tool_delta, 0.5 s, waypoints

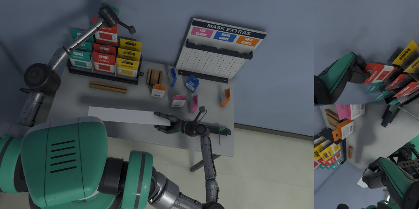R 130 1053 415, -92 -19 34, -16 98 12, 0, tips 16 41 123, 20 55 124, 4 55 124, -13 52 121, -27 54 109. L -108 916 791, -34 93 14, -28 4 -96, 0, tips 16 -41 124, 21 -54 126, 5 -53 125, -13 -51 121, -28 -50 109. Base. Camera 2043, 12 91 40, 99 -13 0

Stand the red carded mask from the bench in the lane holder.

R500499500500500500501t506528485i500485493m500496499r501497499l500500500 L505496515497500501500t501482493i499514494m500502499r500502499l500499500 B500500500
